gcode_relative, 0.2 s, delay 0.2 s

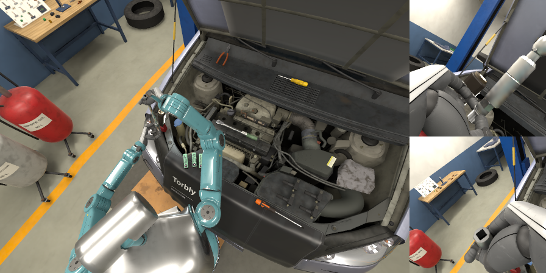R 543 -154 1395, 32 84 -44, 87 -44 -21, 0, tips 8 55 117, 20 37 117, 6 46 62. L 608 -168 1070, -1 -98 -18, -98 4 -18, 2, tips 18 -34 106, 19 -57 107, 7 -45 63. Base. Camera -35 -241 2006, 46 -13 -88, -38 -92 -7

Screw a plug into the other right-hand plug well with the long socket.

T1 G91 G1 X0.0 Y0.0 Z0.0 A0.0 B0.0 C0.0 S0.4
T2 G91 G1 X-1.1 Y0.4 Z3.9 A0.0 B0.0 C0.0 S0.0
